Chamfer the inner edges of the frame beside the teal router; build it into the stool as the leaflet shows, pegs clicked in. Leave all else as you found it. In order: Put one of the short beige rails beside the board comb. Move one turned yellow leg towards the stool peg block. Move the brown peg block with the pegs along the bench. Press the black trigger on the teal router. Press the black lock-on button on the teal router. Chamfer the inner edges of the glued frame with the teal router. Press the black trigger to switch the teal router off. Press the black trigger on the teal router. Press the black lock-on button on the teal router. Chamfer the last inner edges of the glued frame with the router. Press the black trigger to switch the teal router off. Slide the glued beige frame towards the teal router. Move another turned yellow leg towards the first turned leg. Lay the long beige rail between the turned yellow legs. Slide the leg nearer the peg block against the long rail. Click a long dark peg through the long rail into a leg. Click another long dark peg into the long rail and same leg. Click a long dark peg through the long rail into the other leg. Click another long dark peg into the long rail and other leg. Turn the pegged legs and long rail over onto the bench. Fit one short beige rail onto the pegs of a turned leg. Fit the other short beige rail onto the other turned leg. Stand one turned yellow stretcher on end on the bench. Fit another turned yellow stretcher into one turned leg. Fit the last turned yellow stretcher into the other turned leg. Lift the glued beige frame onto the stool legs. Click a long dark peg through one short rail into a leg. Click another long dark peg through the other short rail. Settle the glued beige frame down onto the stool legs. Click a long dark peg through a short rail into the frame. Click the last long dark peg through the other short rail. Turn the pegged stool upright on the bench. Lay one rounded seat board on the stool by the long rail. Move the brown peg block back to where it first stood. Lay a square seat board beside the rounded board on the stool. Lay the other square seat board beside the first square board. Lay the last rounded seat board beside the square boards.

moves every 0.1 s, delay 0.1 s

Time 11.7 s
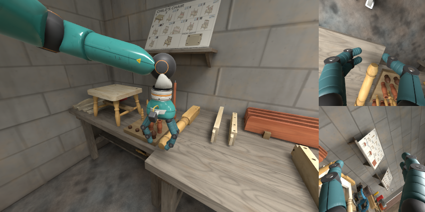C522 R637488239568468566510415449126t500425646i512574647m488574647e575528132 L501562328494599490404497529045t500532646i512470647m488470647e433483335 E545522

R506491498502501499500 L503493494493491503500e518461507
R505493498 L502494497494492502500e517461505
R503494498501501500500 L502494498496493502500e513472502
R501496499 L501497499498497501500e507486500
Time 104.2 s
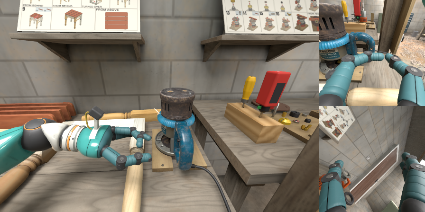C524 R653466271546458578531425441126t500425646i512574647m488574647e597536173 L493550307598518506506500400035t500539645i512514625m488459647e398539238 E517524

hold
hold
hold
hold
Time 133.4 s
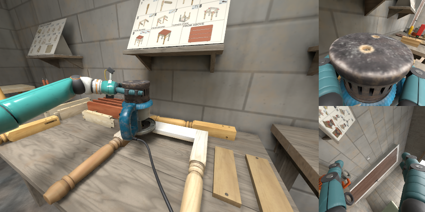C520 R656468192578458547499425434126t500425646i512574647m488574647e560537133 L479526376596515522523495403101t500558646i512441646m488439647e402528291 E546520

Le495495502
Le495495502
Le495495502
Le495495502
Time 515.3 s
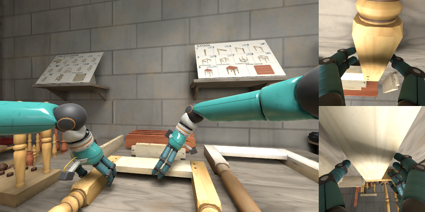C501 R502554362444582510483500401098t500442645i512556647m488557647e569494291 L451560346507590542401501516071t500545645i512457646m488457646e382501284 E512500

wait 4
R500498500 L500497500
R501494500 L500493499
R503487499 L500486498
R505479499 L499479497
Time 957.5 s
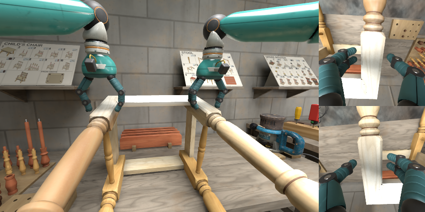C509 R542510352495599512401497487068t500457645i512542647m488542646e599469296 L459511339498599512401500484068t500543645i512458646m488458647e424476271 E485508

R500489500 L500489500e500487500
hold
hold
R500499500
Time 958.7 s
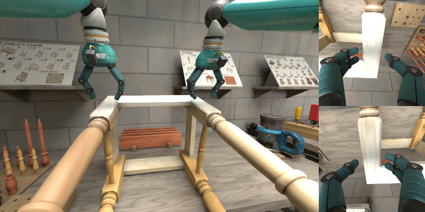C509 R541502359494595531401498486058t500462645i512537647m488537646e600466295 L457503346495595531401500484057t500538645i512463646m488463647e421472269 E485508

R497492521517500502500t500505500i500495500m500495500 L496492521518500502500t500495500i500505500m500505500
R497493521518500502500t500505500i500495500m500495500 L496492521518500502500t500495500i500505500m500505500
R497493521517499502500t500505500i500495500m500495500 L496493521517501503500t500495500i500505500m500506500
R497495520515499502500t500505500i500494500m500495500 L496496521514501502500t500495500i500505500m500506500
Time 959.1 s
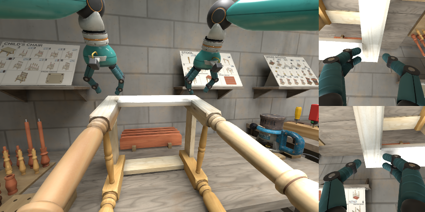C509 R540498369492583555401499486046t500468645i512531647m488531646e603466293 L456498356492583555401500485046t500532645i512469646m488469647e417474268 E485508

R497497520509500501500t500505500i500494500m500495500 L497497520508500501500t500495500i500505500m500506500
R496498519t500505500i500494500m500495500 L497498519503500501500t500495500i500505500m500506500
R496499519t500504500i500494500m500496500 L497499519t500495500i500505500m500506500
R497501518t500504500i500494500m500496500 L497501519t500495500i500505500m500506500
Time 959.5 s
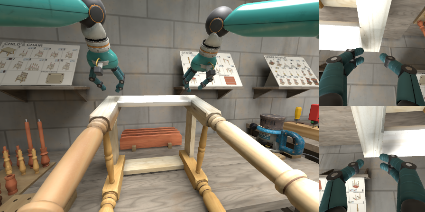C509 R539496378491575566401500486034t500474645i512524647m488525646e601468295 L454497365490575566401499486033t500526645i512475646m488476647e418475269 E485508

R497501518t500504500i500494500m500496500 L498501519t500495500i500505500m500506500
R497501518t500504500i500494499m500496500 L497501517t500495500i500505500m500506500
R498501514t500504500i500494499m500496500 L498501513t500495500i500505500m500506500
R499500509t500504500i500495500m500496500 L499500509t500495500i500505500m500506499
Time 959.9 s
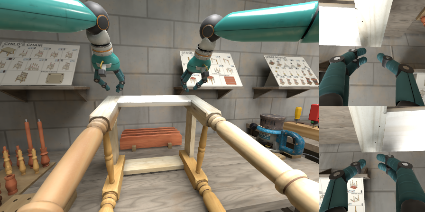C509 R538496387490575566401500486023t500479645i512517647m488521646e595469297 L453497373490575565401499486021t500520645i512480646m488483647e425473271 E485508

Rt500504500i500496500m500496500 Lt500495500i500505500m500506499
Rt500504500i500496500m500496500 Lt500495500i500505500m500506500
Rt500504500i500495500m500496500 L500501500t500495500i500505500
Rt500504500m500496500 Lt500495500i500505500m500505500
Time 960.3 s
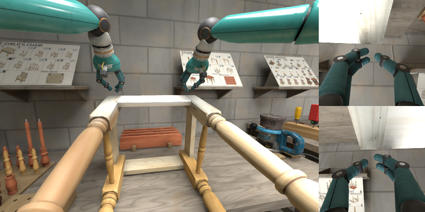C509 R537496389490575566401500486014t500484645i512512646m488516646e593469298 L453497375490575566401499486009t500514645i512486647m488489646e428472272 E485508

Rt500504500i500495500m500496500 Lt500495500i500505500m500505500
Rt500504500i500495500m500496500 Lt500495500i500505500
R500500500t500504500m500496500 Lt500496500i500505500
Rt500504500i500497500m500496500 Lt500498499i500502499m500503499
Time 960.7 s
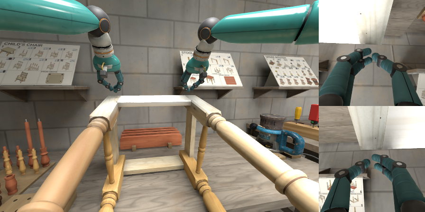C509 R537496389491575566401500486004t500488645i512507647m488512646e593469298 L452497376490575566401499486000t500508645i512492647m488495647e428472272 E485508

Rt500504500m500495500 Lt500489494i500509496m500510495
Rt500504500m500495500 Lt500479488i500516492m500518491
Rt500499500m500499500 L500500499t500479488i500516492m500518491
R500501496t500507497i500494498m500495498 L501501496t500487493i500510495m500512494
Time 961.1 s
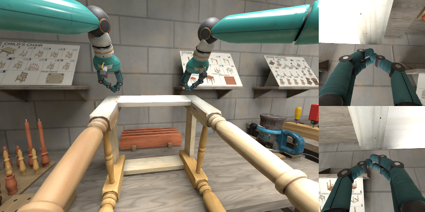C509 R537496389491575566401500486000t500493645i512504647m488507647e593469298 L452497376490575566401499486000t500503643i512497645m488498646e428472272 E485508

R500503492t500517491i500486493m500488494 L501503493t500494497i500504498m500506497
R501504489t500526484i500479488m500481489 L501504490t500501500i500499501m500501500
R501504487t500519489i500484491m500486493 L501505488t500502500i500498501m500499500
R501504486t500511494i500490495m500492496 L502506487t500501500
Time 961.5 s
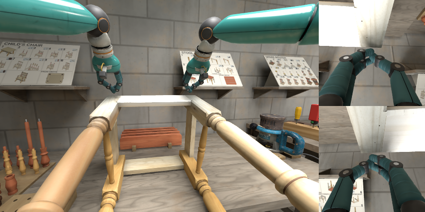C509 R537497386490575566401500486000t500498643i512501646m488503645e596470297 L453498373490575566401499486000t500503644i512496645m488498646e425474271 E485508

R501504486t500504498i500495498m500497499 L502506488
R500504490t500498501i500501500m500502501 L501506491
R500505495t500497500i500501500m500503501 L501505495
R500506498t500498500 L500504499
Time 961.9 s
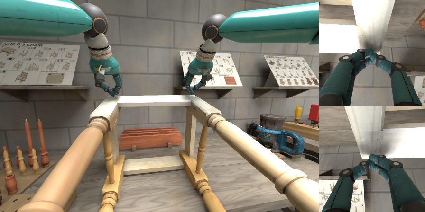C509 R538499380491575566401500486000t500497644i512502646m488504645e600470296 L454501368490575566401499486000t500505644i512495646m488497646e420477269 E485508

R500505500 L500504501
R500503500 L500504501
R500502500 L500503500
hold
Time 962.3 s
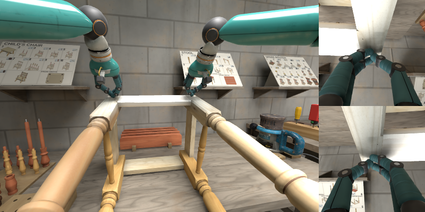C509 R538501380491575566401500486000t500495644i512503646m488506646e600471295 L454502367490575566401499486000t500505644i512496646m488497646e420478269 E485508

R500501501m500499500 Lm500501500
hold
hold
hold
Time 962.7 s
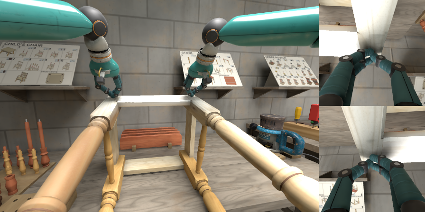C509 R538501380491575566401500486000t500495644i512503646m488505646e600471295 L454503367490575566401499486000t500505644i512496645m488497646e420478269 E485508

R499501500
R499502500
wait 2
R501502500
R501503500e502497499
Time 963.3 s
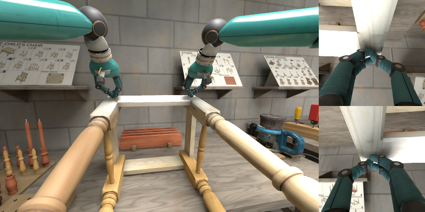C509 R538502380491575566401500486000t500495644i512503646m488505646e600471295 L454503367490575566401499486000t500505644i512496645m488497646e420478269 E485508

R500503501500500500500
Lt500499500
hold
Ri500501501
hold
L499502501
L499502502
R501503502 L499503502
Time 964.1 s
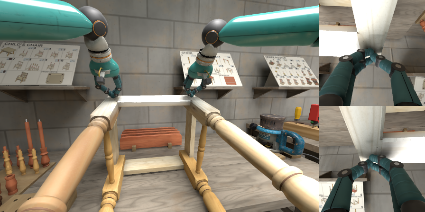C508 R537502380490574566401500486000t500495644i512502645m488505646e600471295 L454503367490575566401499486000t500505644i512496645m488497646e420478269 E485508

R501503503t500499500 L499503503
R500503504 L499503504
R500503505 L499503506500500500500
R500503506 L498503506
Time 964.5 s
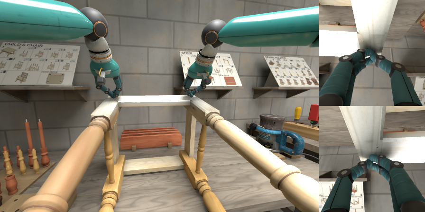C508 R537502381490575566401499486000t500494644i512502645m488505646e600471296 L454503368490575566401499486000t500505644i512496645m488497646e420478269 E485508

R499503507i500502501 L498503506i500500501
R499503507 L498503507
R500503507 L498503507
R500503507 L499503507
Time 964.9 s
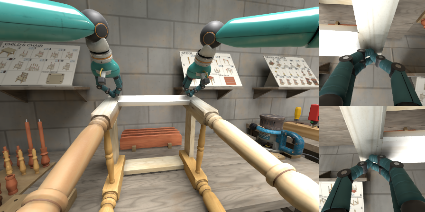C508 R537502383490575566401500486000t500494644i512501645m488505646e598471297 L453502370490575566401500486000t500505644i512497645m488497646e422477270 E485508

R500503507 L499503507i500499501
R499504507 L498503507
R499504506 L498504506
R500504506 L499505506
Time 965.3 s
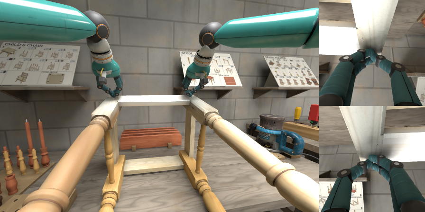C508 R537501384490575566401499486000t500494644i512501644m488505646e597471297 L453502372490574566401499486000t500505644i512497645m488497646e423477271 E485508

R500505506 L499505506i500498501m500502499
R500505506 L499505506
R500505506 L499506506
R500506506
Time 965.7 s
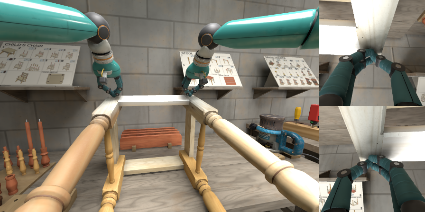C508 R537501386490574566401499486000t500493644i512501644m488505646e596471298 L453502373490574566401500486000t500505644i512497644m488497646e424476271 E485508

Ri500504502 L498506504
L498506504
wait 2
R500503503t500496501i500508504m500503501 L499504503t500503501i500494503m500497501
R500501502t500480503i500524506m500518503 L499501501t500519503i500479505m500481503
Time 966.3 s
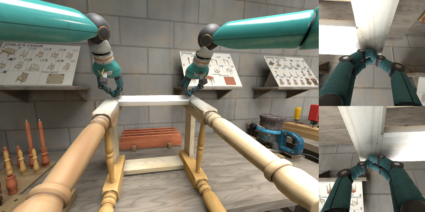C508 R536501386490574566401499486000t500493644i512501644m488505646e596471298 L453502374490574566401500486000t500505644i512498644m488497646e425476271 E485508

R500497500t500464502i500540505m500534502 L500498500t500531502i500462504m500465502
R500494498t500463500i500544503m500536500 L501494498t500533500i500459502m500462499
R500492495t500476499i500538499 L502491494t500526498i500464499m500474498e495493498
R501489491i500526496 L502488491i500478497m500486498
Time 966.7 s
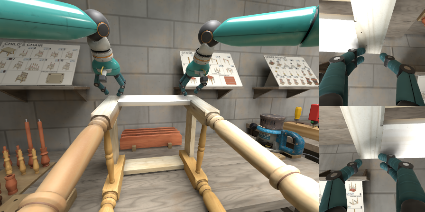C509 R537499385490575566401500486051t500463646i512530649m488532648e596470297 L453501373490575566401499486045t500532647i512470648m488469649e424475271 E485508

R502491488i500508498 L502492489i500493499
R503500487499500500500i500498500 L502500487499500500500t500502500i500501501
R503504488498500500500t500501500i500494501 L502504487498500500500i500504501
R503505487t500501500 L502506487498500499500
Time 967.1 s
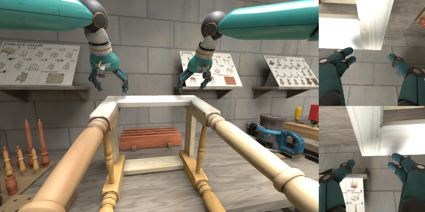C508 R537496380490575566401500486078t500452646i512551646m488545647e599468296 L454497368490575566401499486076t500546645i512452646m488455647e420474269 E485508

R503506486498500500500 L502508486498500499500i500502500
R502507486t500501500i500498500 L502507486
R502507486498500499500 L502506486498500500500
R503507486 L502507487
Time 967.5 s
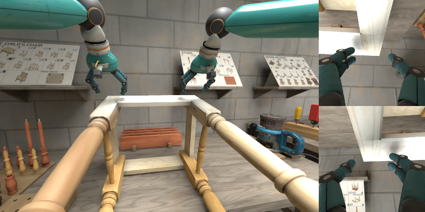C509 R538498374490576564401499486075t500453646i512546647m488545647e603469294 L455499361491576564401500486075t500546646i512454647m488455647e416476267 E485508

R503506486 L502507487498500500500
R503506486498501500500 L502506486
R503506486 L502506486498500499500
R502506487498500500500 L502507487
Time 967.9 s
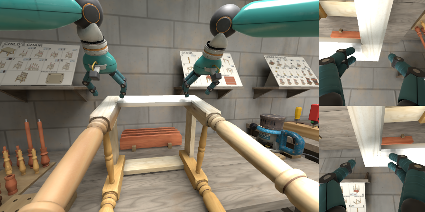C509 R540501368491577563401500487075t500454646i512545647m488545647e606469291 L456502355491577563401499486074t500546646i512455647m488455647e413478266 E485508

R502505490 L502505490
R502503493 L501503493499500500500
R501502496 L501502496
hold
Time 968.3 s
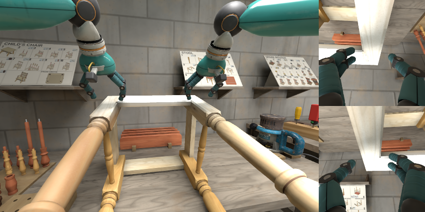C509 R541503363491578561401500487075t500454646i512545647m488545647e609469290 L457504351491578562401500486074t500546646i512455647m488455647e411480265 E485508

hold
hold
hold
L500501500
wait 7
R500509502 L500509498
R501516503500499499500 L500516496
